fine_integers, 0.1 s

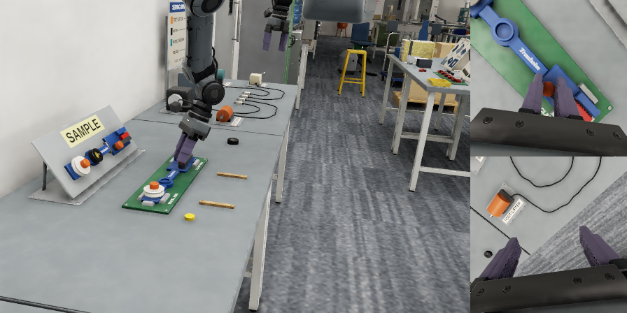R 339 -409 306, 8 3 -100, -38 -92 -6, 94. L 332 386 54, 26 31 -91, 77 -64 0, 22. Base. Camera -288 1481 508, 36 -87 -33, -92 -40 6
33866,-40901,30643,-30327,5960,-1152,9400,33170,38645,5402,-26382,-12414,-5625,2173,0,0,0

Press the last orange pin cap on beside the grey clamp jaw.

33866,-40900,30645,-30325,5960,-1152,9400,33140,38507,4601,-26397,-12389,-5639,0,-1,6,1
